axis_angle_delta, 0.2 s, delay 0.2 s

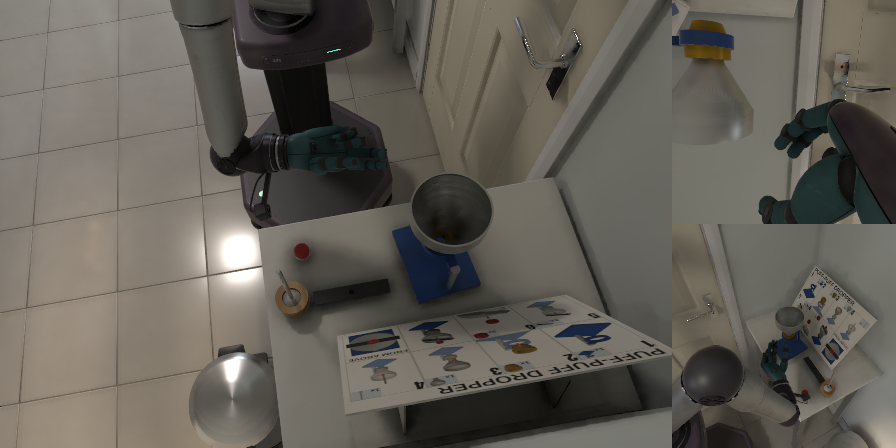R 501 83 1078, 52 62 59, -27 77 -58, 45, tips 15 19 124, 23 79 125, 6 79 125, -10 40 66, -21 39 60. Base. Camera 909 5 1790, -40 2 -92, 18 98 -6

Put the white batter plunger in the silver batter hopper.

position: 0.2 -6.3 1.2; rotation: -0.77 -0.64 -0.04 32.7; gripper: 3.4; thumb: 0.1 0.7 -0.1; index: 0.0 -0.8 -0.1; middle: 0.0 -0.8 -0.1; ring: 0.0 0.0 0.0; little: 0.0 0.0 -0.2
